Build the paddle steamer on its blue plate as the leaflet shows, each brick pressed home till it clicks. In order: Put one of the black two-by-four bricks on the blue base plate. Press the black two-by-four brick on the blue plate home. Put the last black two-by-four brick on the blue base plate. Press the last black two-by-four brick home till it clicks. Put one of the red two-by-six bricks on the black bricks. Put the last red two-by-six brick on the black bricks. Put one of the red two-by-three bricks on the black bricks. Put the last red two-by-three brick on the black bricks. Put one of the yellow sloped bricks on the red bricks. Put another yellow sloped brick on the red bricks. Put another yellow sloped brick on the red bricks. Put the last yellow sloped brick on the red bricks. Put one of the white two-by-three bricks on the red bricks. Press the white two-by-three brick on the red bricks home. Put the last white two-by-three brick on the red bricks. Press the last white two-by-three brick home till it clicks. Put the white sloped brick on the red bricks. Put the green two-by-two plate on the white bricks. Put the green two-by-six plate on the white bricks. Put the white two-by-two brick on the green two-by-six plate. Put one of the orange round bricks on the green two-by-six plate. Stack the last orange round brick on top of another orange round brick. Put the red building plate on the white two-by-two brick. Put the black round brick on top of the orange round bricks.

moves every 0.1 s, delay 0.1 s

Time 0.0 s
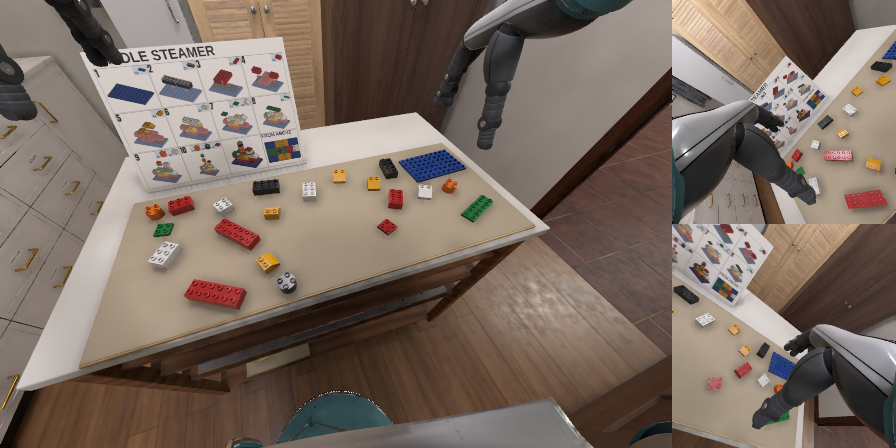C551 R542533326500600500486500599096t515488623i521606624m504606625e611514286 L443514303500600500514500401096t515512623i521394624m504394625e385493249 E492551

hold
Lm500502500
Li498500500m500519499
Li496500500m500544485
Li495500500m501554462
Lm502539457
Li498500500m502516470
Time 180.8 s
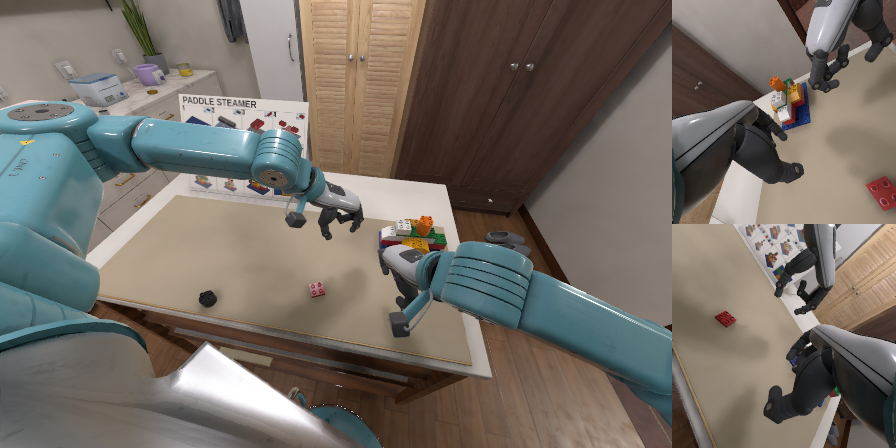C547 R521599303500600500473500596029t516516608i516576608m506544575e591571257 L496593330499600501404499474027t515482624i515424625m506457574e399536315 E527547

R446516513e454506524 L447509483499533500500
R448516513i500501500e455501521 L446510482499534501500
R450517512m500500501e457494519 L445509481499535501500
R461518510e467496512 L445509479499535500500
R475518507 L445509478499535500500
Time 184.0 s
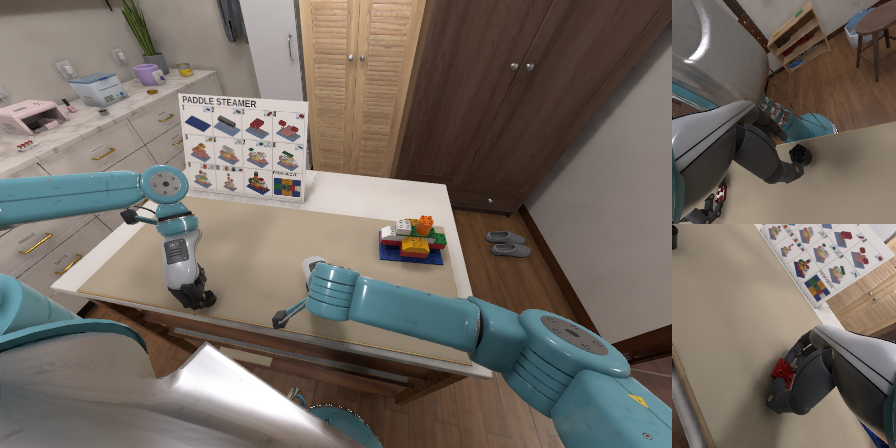C547 R487620311500600500473500596016t517525606i517567607m506544572e565575266 L428608304500600500467500594027t515482624i515424625m506457574e375538283 E527547

R501501500m500500497
R502492501500501500500
R506482503500502500500t500508497m500500497
R518474511500504500500
R532471519500507500500m500500497e520481505
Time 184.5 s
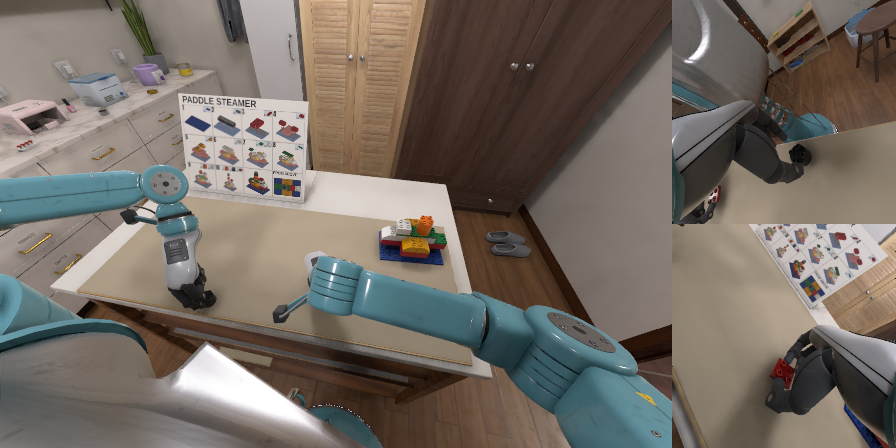C547 R491614313500600500476500597015t517525607i518567608m506544567e567572267 L428608304500600500467500594027t515482624i515424625m506457574e375538283 E527547

R541473525500509500500e527472506
R545477527500509500500m500501497e528473503
R547480528500509500500e525481499
R547480529500510500500e522486497
R547481529500510500500e519486497
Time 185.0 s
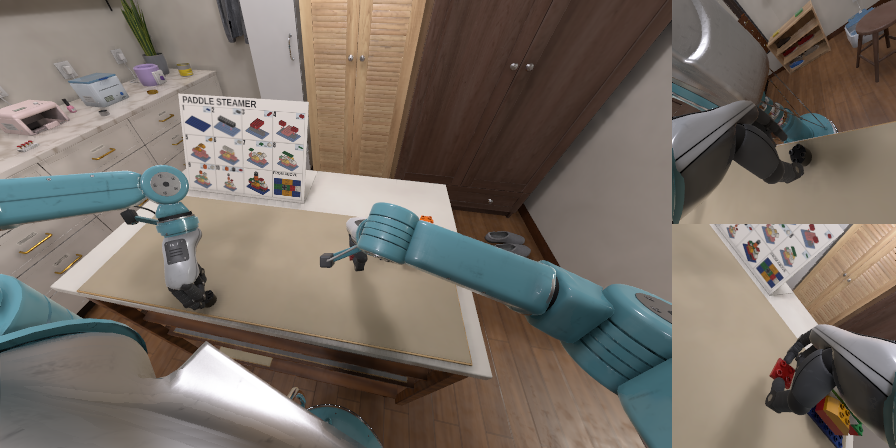C547 R515601328500600500493500600016t517525607i518567608m506545563e581561267 L428608304500600500467500594027t515482624i515424625m506457574e375538283 E527547

R547482529500509499500
R546484528500509499500
R543487525500509500500
R533495519500506500500
R521502513500504500500
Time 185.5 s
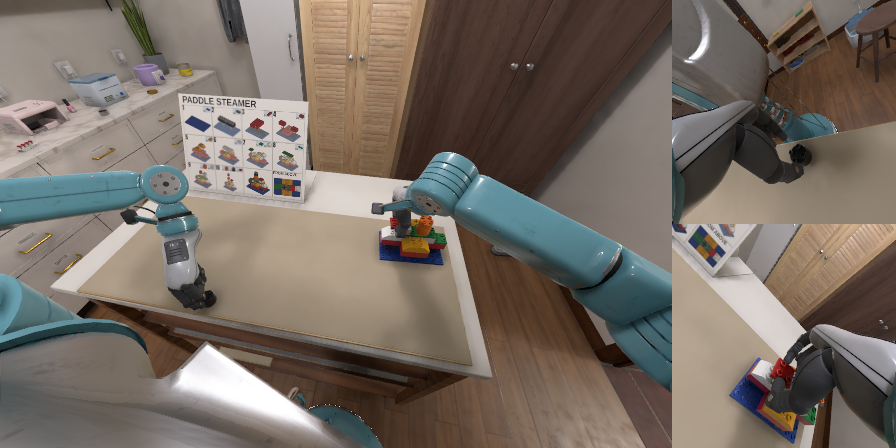C547 R538594341500600500509500600016t517525607i518567608m506545563e588555266 L428608304500600500467500594027t515482624i515424625m506457574e375538283 E527547

R510503506
R503502502
hold
hold
hold
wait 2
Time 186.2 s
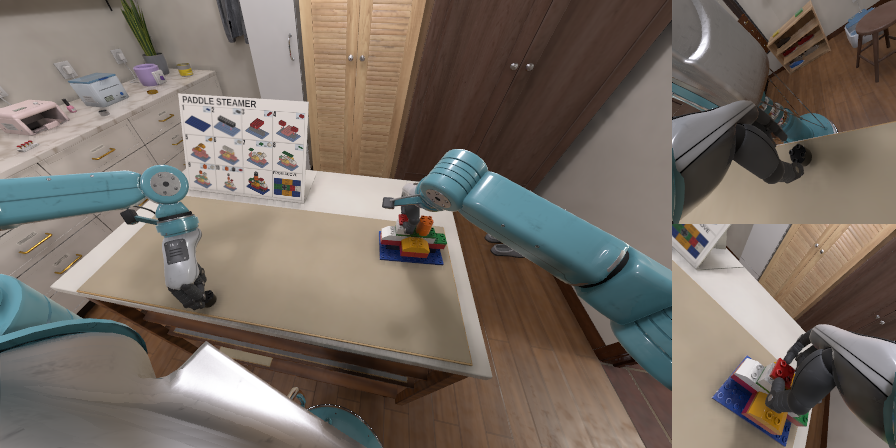C547 R540595343500600500510500599016t517525607i518567608m506545563e588556266 L428608304500600500467500594027t515482624i515424625m506457574e375538283 E527547

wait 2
R500501499500499502500
R499502498501499503500
hold
R500502499500500501500
R500505500
